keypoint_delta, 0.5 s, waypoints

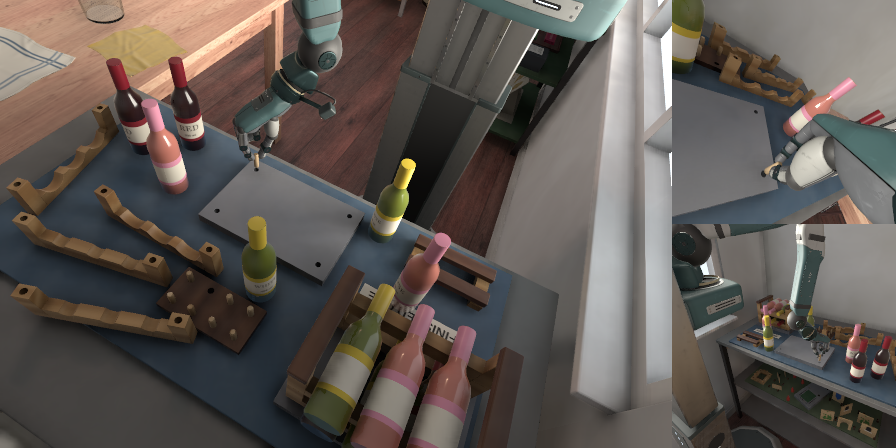R -88 549 554, -3 100 -1, -93 -4 -37, 0, tips 15 37 124, 17 57 125, 6 45 63. Base. Camera 1427, 11 81 58, 99 -13 0

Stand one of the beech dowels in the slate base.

R499507501500500500500500500t502510497i501490496m500500500 B500500500
